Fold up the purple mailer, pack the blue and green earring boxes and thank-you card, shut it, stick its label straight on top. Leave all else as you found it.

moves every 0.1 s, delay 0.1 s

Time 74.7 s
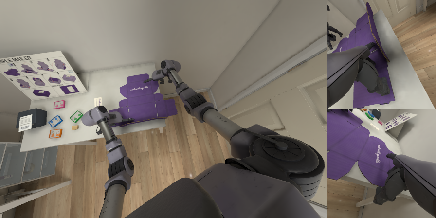C572 R487692368492600501401492508060t516517609i530643597m505540564r489538559l473536554e539625295 L418696287483598493409482464063t517482607i531349587m505460564r489463558l473464554e451639222

R503499500
R504499500
hold
hold
R507501493500500501500
R512501486
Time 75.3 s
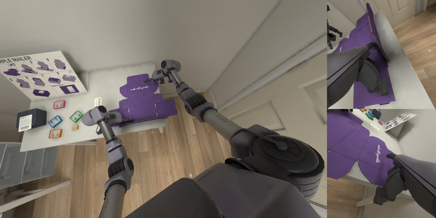C572 R487692368491600501401491508060t516517609i530643597m505540564r489538559l473536554e540626295 L418696287483598493409482464063t517482607i531350587m505460564r489463558l473464554e451639222

R518502477500500501500
R521501472500500502500
R524502467500500503500
R525502466
R522504466499499502500
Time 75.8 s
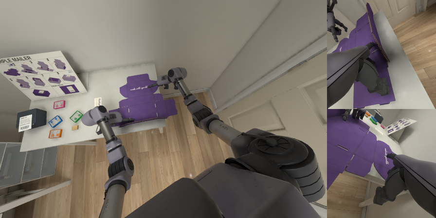C572 R496692354488599502401488508060t516517609i530643597m505540564r489538559l473536554e552639281 L418696287483598493409482464063t517483607i531350587m505460564r489463558l473464554e451639222

R517506467
R512507472
R508507477500500500500
R505505483
R504503485
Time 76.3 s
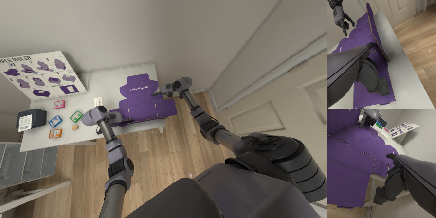C572 R502695340486599501401486507060t516517609i530643597m505540564r489538559l473536554e562646266 L418696287483598493409482464063t517483607i531350587m505460564r489463558l473464554e451639222

R504502490
R504502491
R505501493500501500500 L503513498498499505500
R505500493500502500500 L503513499498500505500
R507500492500503500500 L503513499499501504500
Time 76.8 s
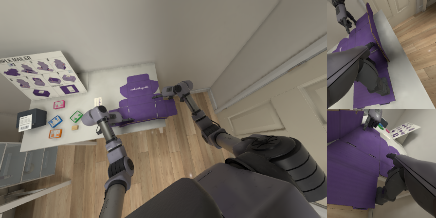C572 R503696335486599502401486508059t514518608i530643597m505540564r489538559l473536554e565648261 L418696288483598493408481465063t517483607i531350587m505460564r489463558l473464554e451639222

R507501491499503500500 L503513498499501504500
R507501491499503500500 L503513498498501505500
R506501491500503500500 L503513498498501505500
R504500499
R501499510
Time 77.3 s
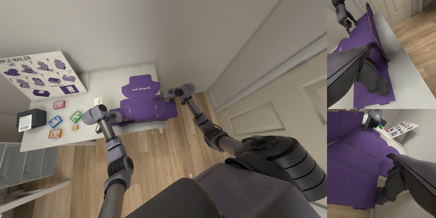C572 R505696331486599502402486513059t514518608i530643597m505540564r489538559l473536554e568649256 L418696288482598494407481469063t517482607i531350587m505460564r489463558l473464554e451638224

R498496524
R496494534
R492493539
R487494540
R481496538
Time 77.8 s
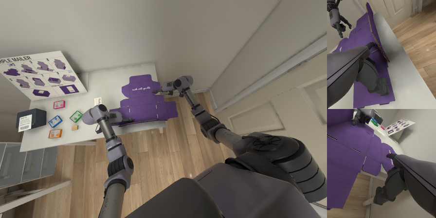C572 R502694346486599502402486513060t516517609i530643597m505540564r489538559l473536554e563646268 L418696288482598494407482469063t517482607i531350587m505460564r489463558l473464554e451638224

R479497533
R482498527
R487499521
R491499515
R493500511
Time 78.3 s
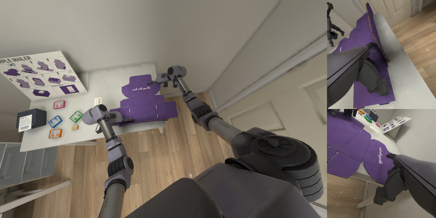C572 R493692362486599502402486513060t516517609i530643597m505540564r489538559l473536554e550636285 L418696288482598494407482469063t517482607i531350587m505460564r489463558l473464554e451638224

R497500506
hold
hold
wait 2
R502501499
hold
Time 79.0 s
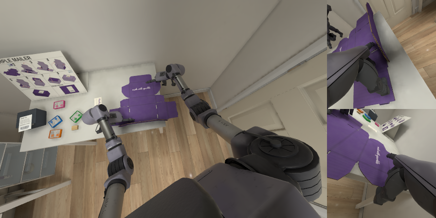C572 R491692364486599502402486513060t516517609i530643597m505540564r489538559l473536554e547633288 L418696288482598494407482469063t517482607i531350587m505460564r489463558l473464554e451638224

hold
R502501499
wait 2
R500504500500500503500
R499508501500500505500
R500510501501500507500
R499509500501500507500
R497507498501500508500
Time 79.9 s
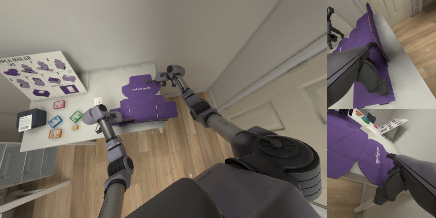C572 R490695365480598503403479513060t516517609i530643597m505540564r489538559l473536554e548633289 L418696288482598494407482469063t517482607i531350587m505460564r489463558l473464554e451638224

R493502498501500509500
R494498498501500508500
R496494498501500507500
R498492498
R499491499500500500500
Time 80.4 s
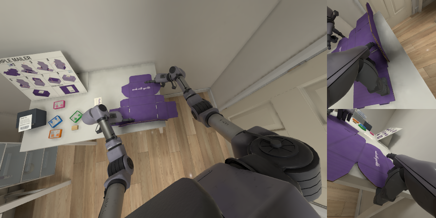C572 R486695364466594505407466512060t515517609i530643597m505540564r489538559l473536554e550633289 L418696288483598494407482469063t517482607i531350587m505460564r489463558l473464554e451638224

R498490499
R499488499
R499487498
R497488499
R495489499500500499500
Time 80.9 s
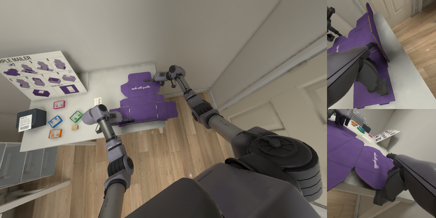C572 R485689364466594505407466512061t515516609i530643597m505540564r489538559l473536554e550634287 L418696288482598494407482469063t517482607i531350587m505460564r489463558l473464554e451638224

R494489499500500498500
R492489498499500497500
R493489498499500497500
R508493500500499497500
R526499501500498495500
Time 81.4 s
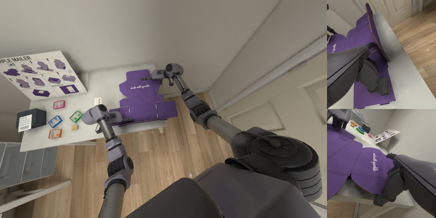C572 R481683364469595504406469512062t515515609i530643597m505540564r489538559l473536554e547634286 L418696288483598494407482469063t517483607i531350587m505460564r489463558l473464554e451638224

R544505503500495490500
R554507503499492485500
R560510503499491482500
R560511503500490481500
R554510502500491483500
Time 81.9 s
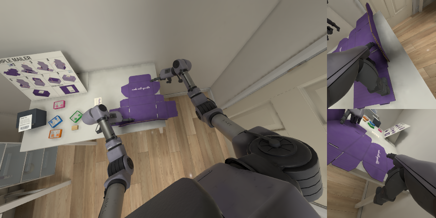C572 R503685365488599502401488503060t516517609i530643597m505540564r489538559l473536554e556634289 L418696288483598494407482468063t517483607i531350587m505460564r489463558l473464554e451638224

R544509502499493485500
R529513500499495489500
R515517498500497494500
R504518497500498497500
R499515497
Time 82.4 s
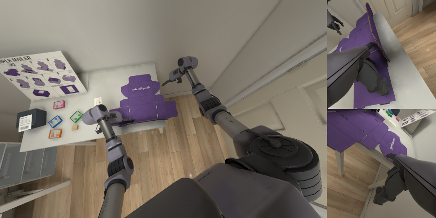C572 R522691365509600501401509491060t516517609i530643597m505540564r489538559l473536554e559631292 L418696288483598494407482468063t517482607i531350587m505460564r489463558l473464554e451638224

R498507498
hold
R502501499
hold
R502502500500500501500
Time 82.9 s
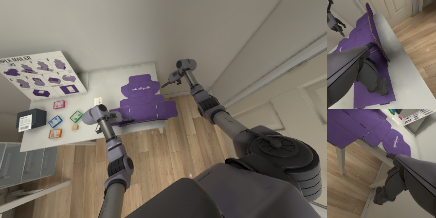C572 R522695365510599501401510490060t516517609i530643597m505540564r489538559l473536554e558631293 L418696288483598494407482468063t517482607i531350587m505460564r489463558l473464554e451638224

R503510506499499508500
R504520511498500516500
R503524509499504519500
R500524502500509517500
R497520497501510513500
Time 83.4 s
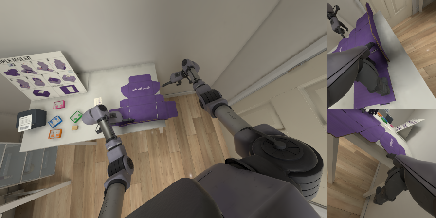C571 R520704372489599500401489492060t516517609i530643597m505540564r489538559l473536554e558625305 L418697292483598494407482467063t517483607i531350587m505460564r489463558l473464554e452640227

R494514495501508510500
R490509495500505507500
R488505495500503505500
R491497498500500503500
R497492500500497501500
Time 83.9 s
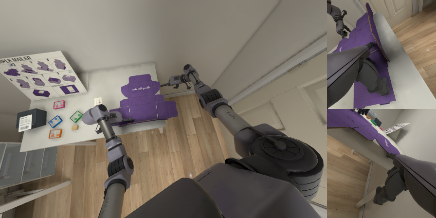C572 R515708366475597502403475504060t516517609i530643597m505540564r489538559l473536554e558624300 L418696288482598494407482468063t517482607i531350587m505460564r489463558l473464554e451638224

R498488502500496501500
R496488501500496501500i500501498
R493488499499495500500i500502496
R491489499499495500500i501503495
R493493499i501505494
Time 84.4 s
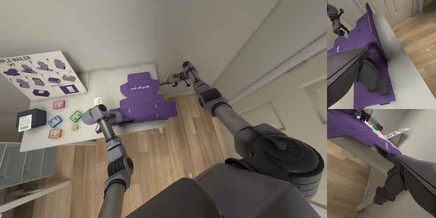C572 R512702367473596500404473497059t516517609i530642598m505540564r489538559l473536554e557623301 L418696288483598494407482468063t517483607i531350587m505460564r489463558l473464554e451638224

R497498497500498500500i501505494
Ri500502499
Ri500499502
Ri500496505
Ri499495506 L503514496499500503500
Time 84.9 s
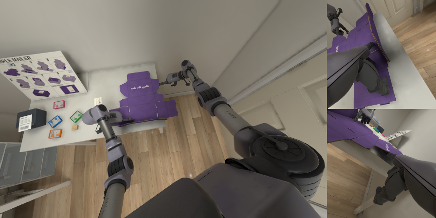C572 R511701367473596499404473494060t516517609i530644596m505540564r489538559l473536554e556622302 L418696288483598494407482468063t518483607i531350587m505460564r489463558l473464554e451638224

Ri500496505
Ri500499501 L503515496499500502500
Ri501505494 L503516496500500500500
L502517496500500500500i499509513
L503518496500500500500i499510513
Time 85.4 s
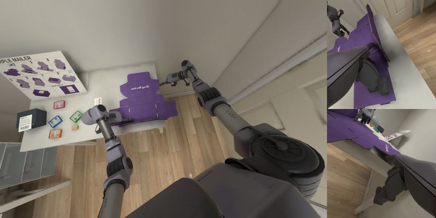C572 R511701367473596499404473494058t516517609i530640601m505540564r489538559l473536554e556622302 L418696289484599495407484468062t518482607i531351589m505460564r489463558l473464554e450638224

Ri501505493 Li498512515
Ri501505493
hold
Ri501505493
Ri501505493
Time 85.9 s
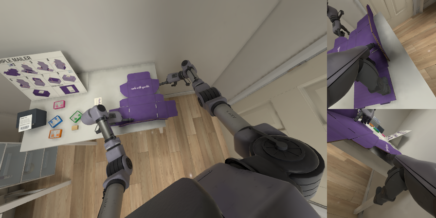C572 R511701367473596499404473494060t516517609i530644596m505540564r489538559l473536554e556622302 L418696289485599495407484468062t519482607i531351589m505460564r489463558l473464554e450638224

R501499499500499498500i501505493
R497493498500497489500i501504493
R493487496501495481500i501504493
R489490492501496483500i501504493 L503518495500499500500
R487496490501498489500
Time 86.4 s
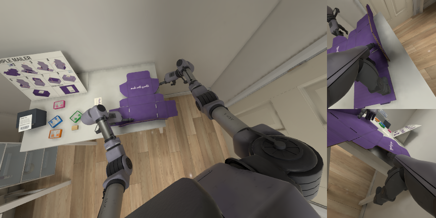C572 R509698366490599499401490489062t516517609i531648591m505540564r489538559l473536554e554626298 L418696289485599495407484468062t519482607i531351589m505460564r489463558l473464554e450638224

R488497488501499493500
R489492489501500495500
R493487492500500494500i500501498
R497483494500500493500i500499500
R500479495501500493500i500499501
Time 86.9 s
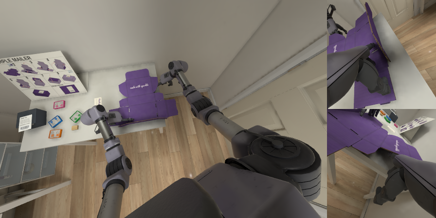C572 R504694362502600500401502489062t516517609i531649590m505540564r489538559l473536554e549631292 L418696289486599495406485468062t519482607i531351589m505460564r489463558l473464554e449638224

R502478493501500493500
R502476490501500494500i501504494
R501476487500499496500
R500478482499499497500
R498480480i501504493
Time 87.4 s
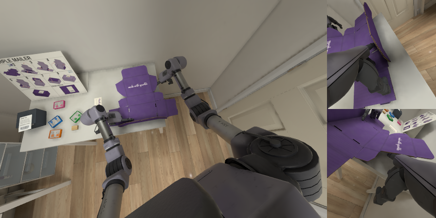C572 R504682357513599502401513489061t516517609i531646593m505540564r489538559l473536554e547634287 L418696289486599496406486468062t519482607i531351589m505460564r489463558l473464554e449638223

R497482476500500498500i501504493
R497484473500499498500i501504493
R497488471499499498500
R497491470499499498500
R499494468i501504493
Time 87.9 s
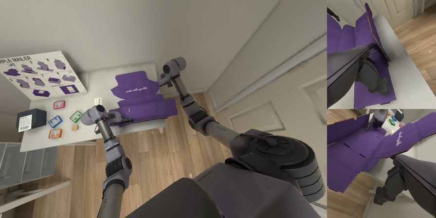C571 R501674349516599503402516488062t516517609i531649590m505540564r489538559l473536554e546640283 L418697292486599495407485466062t519482607i531351589m505460564r489463558l473464554e450639227

R501497467
R503500476500500499500
Ri500501498
Ri500500501
R502501499i500498503
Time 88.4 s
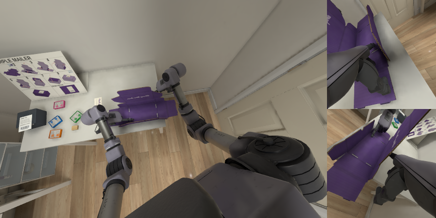C572 R501672335517599503402517490063t516517609i531650588m505540564r489538559l473536554e544644268 L418696289485599495407484468061t519482607i531351590m505460564r489463558l473464554e449638224

Ri500496505
R503502495499499499500i499492511
R504505487500499498500i498487515 L504517495
R506509478500499496500i498487514 L504516495
R507514469501499495500
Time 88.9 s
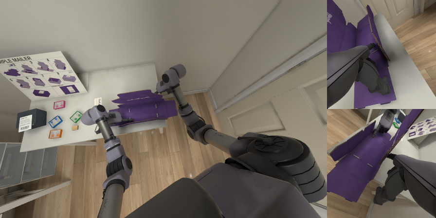C571 R501674336518598503402518488058t516517609i530640601m505540564r489538559l473536554e544645272 L418697292485599495407484466062t519482607i531351590m505460564r489463558l473464554e450640227

R508518468501498494500i500497503
R508520471500499495500i501504495
R508519479500499496500i501508490
R507517485i501509489
R504512489i501511486
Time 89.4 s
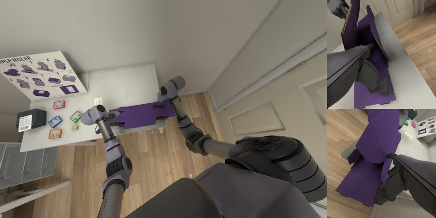C571 R504681324524597504404525488059t516517609i530643597m505540564r489538559l473536554e542649257 L418697292485599495407484466062t519482607i531351590m505460564r489463558l473464554e450639227

R502501497i501505494
R500490508i500499503
R498483522500498501500i499493510
R497484534500499504500i499490513
R497490543499499505500i498487514
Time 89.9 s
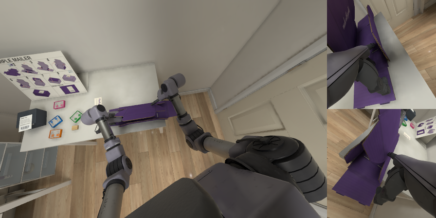C572 R504677325523597503403523489061t516517609i531646594m505540564r489538559l473536554e542647255 L418696289485599495407484468061t518482607i531351590m505460564r489463558l473464554e450638224

R495499545499499505500i499488512
R495509541500500504500i499494505
R502515535500500503500i501505495
R523514527500500503500i501509491
R545510520i501508492
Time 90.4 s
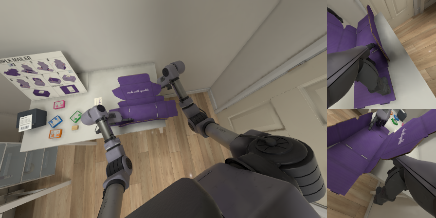C572 R502679346516599501402516488057t516517609i530638603m505540564r489538559l473536554e546640276 L418696289485599495407485468061t519482607i531351590m505460564r489463558l473464554e450638223

R555506513501500501500
R549503509
R529501504
hold
hold
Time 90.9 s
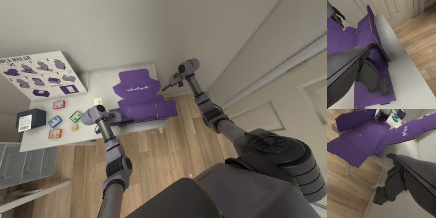C572 R523681351514599502402514488060t516517609i530643597m505540564r489538559l473536554e565639281 L418696289485599495407485468062t518482607i531352590m505460564r489463558l473464554e449638223

hold
R499495489501498500500 L505509496499500502500
R495488478502496499500 L507502497498500504500
R487483465503493498500 L508491498498500505500i499506508
R478482458503490498500 L507482498498500506500i499507507
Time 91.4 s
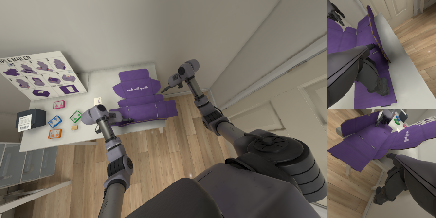C572 R521677345515599505402515484059t516517609i530643597m505540564r489538559l473536554e566641278 L419695289484599494407483468061t516483608i531354594m505460564r489463558l473464554e450638224

R466488458503487497500 L505478499i500504504
R455497465502485496500 L502478500499500503500i500501500
R446504480500486496500 L499486501i500498498
R445507491498487496500 Li500497497
R453506499497489497500
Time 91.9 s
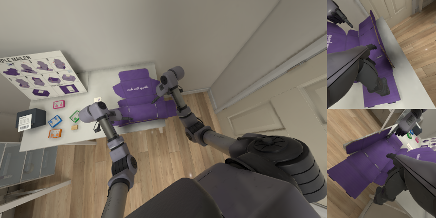C572 R499675330518598512410521463060t516517609i530643597m505540564r489538559l473536554e542644265 L421686288479598493408478468059t516483608i530358598m505460564r489463558l473464554e455639225

R465504502497492498500
R480502502
R492501500
hold
hold
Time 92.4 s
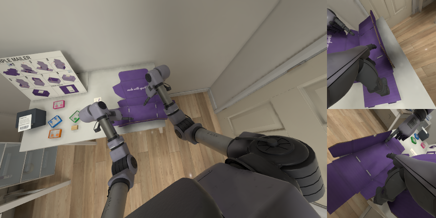C572 R487676330520597510414522454059t516517609i530643597m505540564r489538559l473536554e527638268 L421686288479598492408478468060t516483608i530357597m505460564r489463558l473464554e455639225

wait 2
R500501501
R499501501
hold
R499500500
hold
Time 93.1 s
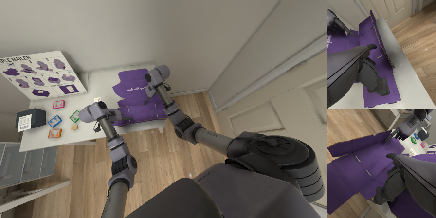C572 R486676330519598511414522454060t516517609i530643597m505540564r489538559l473536554e527638268 L421686288479598492408478468060t516483608i530357597m505460564r489463558l473464554e455639225

hold
B500503497
B499512485
B498526469
B498540452
B498551439
